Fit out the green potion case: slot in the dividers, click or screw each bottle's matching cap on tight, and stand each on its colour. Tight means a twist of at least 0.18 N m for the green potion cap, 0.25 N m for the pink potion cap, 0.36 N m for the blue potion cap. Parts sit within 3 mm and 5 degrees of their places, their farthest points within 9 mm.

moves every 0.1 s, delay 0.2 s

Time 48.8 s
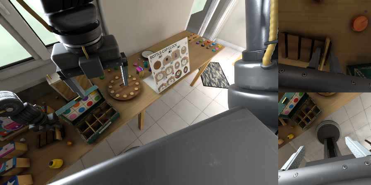C556 R476556292500600500593500536110e535479317 L377656291499600500588501548024e352551248 E480554

hold
hold
hold
hold
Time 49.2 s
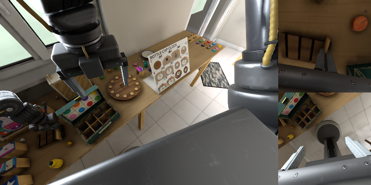C556 R476556292500600500593500536110e535479317 L377656291499600500588501548004e352551248 E480554

L500491500
L500481500e499485497
L501467500500501500500
L501458500500504500500
L502456500500513500500
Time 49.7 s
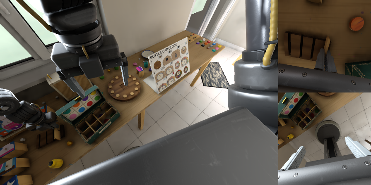C556 R476556292500600500593500536110e535479317 L377651291499600500588500548004e352548247 E480554

L502459500500523500500
L502459500499532500500
L503456501499539500500
L505451501499544500500e504467494
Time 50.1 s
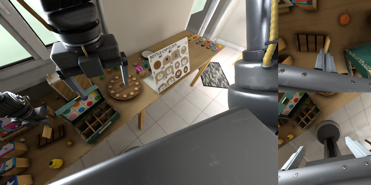C556 R476556292500600500593500536110e535479317 L377631291499600501598500521004e351536243 E480554

L506448501499547500500e506465495
L509447501500549500500e508465495
L512448502500549500500e512459496
L516451502499548500500e515459499
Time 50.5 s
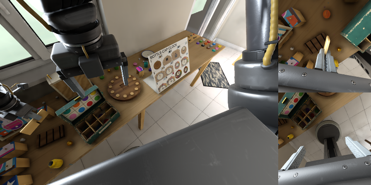C556 R476556292500600500593500536110e535479317 L379614291500600501594500466004e352526241 E480554

L522452503499549501500e517462503
L530459505499549501500e517469507
L535467506500548500500e519473511
L535479505499544500500e518479514
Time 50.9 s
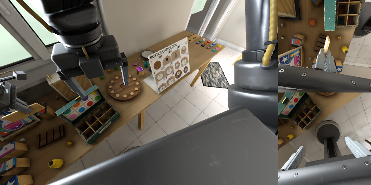C556 R476556292500600500593500536110e535479317 L387594293499600501551501414004e358511240 E480554

L533489505499540500500e516486516
L526503504499535500500e511495517
L519513504500530499500e506502515
L512515502500522499500
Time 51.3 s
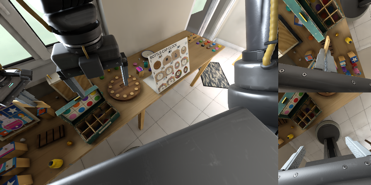C556 R476556292500600500593500536110e535479317 L400586295499600500494500400004e365502246 E480554

L507511501500515500500
L503506500500508500500
hold
hold
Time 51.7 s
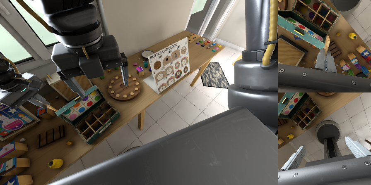C556 R476556292500600500593500536110e535479317 L405592296499600500465500406004e367503251 E480554

hold
hold
B500500495
B500500481
L501499501 B500500463
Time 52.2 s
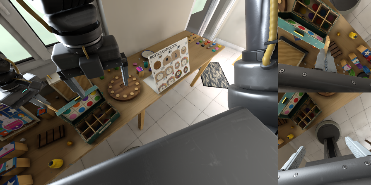C556 R476556292500600500593500536110e535479317 L405592296500600500465500407004e367503251 E480554

B500500450
R503500502 L503499502 B500500449
L502500501 B500500457
B500500475
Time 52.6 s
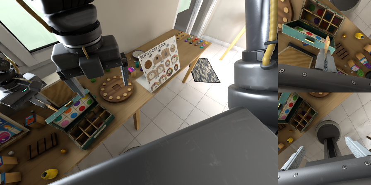C556 R476556292500600500593500536110e535479317 L405592296500600500465500406004e367503251 E480554

L498500498
L497500497
hold
R500500500
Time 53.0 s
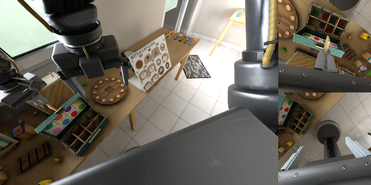C556 R476556292500600500593500536110e535479317 L405592296500600500465500406004e367503252 E480554

hold
hold
hold
hold
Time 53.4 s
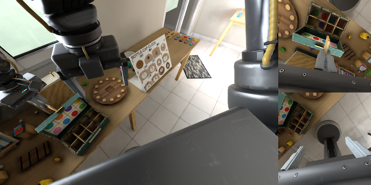C556 R476556292500600500593500536110e535479317 L405592296500600500465500406004e367503251 E480554

hold
hold
hold
L505503494
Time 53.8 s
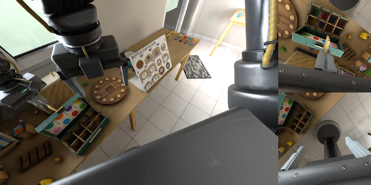C556 R476556292500600500593500536110e535479317 L405592296500600500465500406004e367503251 E480554

L511507487500501500500
L520514480500503500500
L528521478500504500500
L535530483500504500500
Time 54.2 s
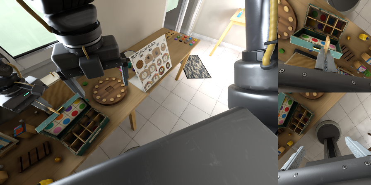C556 R476556292500600500593500536110e535479317 L409595292500600500463500407004e367504252 E480554

L539537492499504499500
L536544505499504499500e525525549
L530548514500504499500e526531547
L523552520501504500500
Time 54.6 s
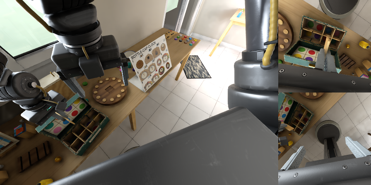C556 R476556292500600500593500536110e535479317 L422607288500600500458500409004e371509263 E480554

L518552522501504500500
L513547520501504500500
L509541517500503500500
L505531512500502500500
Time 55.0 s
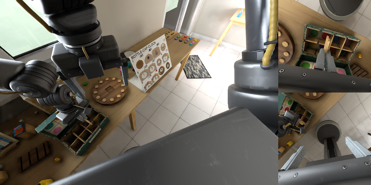C556 R476556292500600500593500536110e535479317 L431630296500600499453499412004e382528283 E480554

L503520508
L501510504501501500500
hold
hold
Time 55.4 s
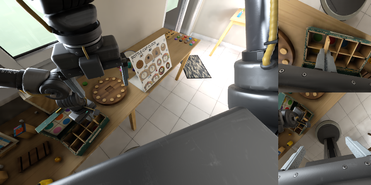C556 R476556292500600500593500536110e535479317 L433639300500600499451499413004e384535287 E480554

hold
hold
L500503500502500503500
L499507501503500505500
L500508501503500504500
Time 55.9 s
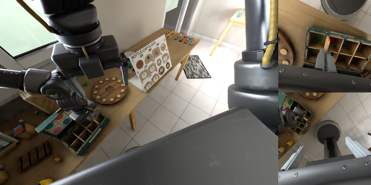C556 R476556292500600500593500536110e535479317 L433639300500600500451500413004e384536287 E480554

L500506501
L500505499
L500505499
L501503499
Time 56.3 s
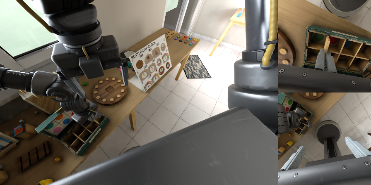C556 R476556292500600500593500536110e535479317 L433642300495600503451500413004e387538289 E480554

L502501499
L503500499
L502500499499500499500
L500501499498500497500
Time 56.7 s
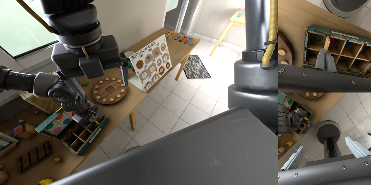C556 R476556292500600500593500536110e535479317 L433643300495600503451500413004e387539290 E480554

L500502500498500496500
L499503500498500497500
L499503500498500497500
L500506500
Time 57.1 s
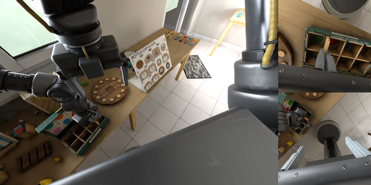C556 R476556292500600500593500536110e535479317 L433644300498600501451500413004e386540288 E480554

L500510501
L500514500e504509503
L500517500
L500518500
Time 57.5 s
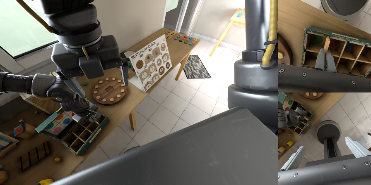C556 R476556292500600500593500536110e535479317 L433647300501600500451500413004e384543288 E480554

L500519500
L500517501
L500515500
L500511500
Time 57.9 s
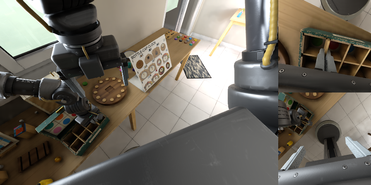C556 R476556292500600500593500536110e535479317 L433652300501600500451500413004e385547289 E480554

L500509500
L500506500
hold
hold
